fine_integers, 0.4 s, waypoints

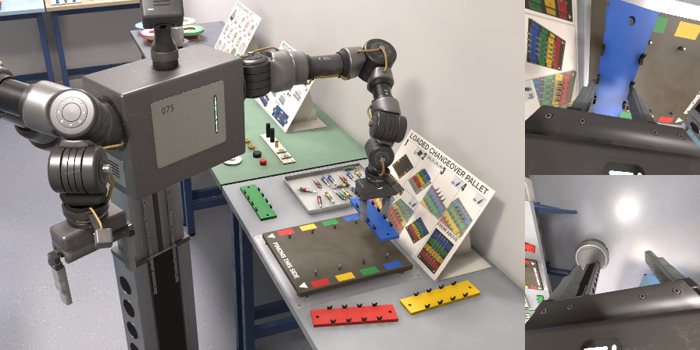R 451 -445 462, 0 0 -100, 0 -100 0, 110. L 360 464 127, 0 0 -100, -47 -88 0, 55. Base. Camera 1224 -798 1107, -63 60 -49, 69 72 -1
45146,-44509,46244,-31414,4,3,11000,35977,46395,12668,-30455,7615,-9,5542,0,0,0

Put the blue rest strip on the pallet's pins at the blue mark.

45204,-44580,46193,-31421,3,2,11000,34768,47780,12158,-30674,6681,-7,4600,3,0,-1
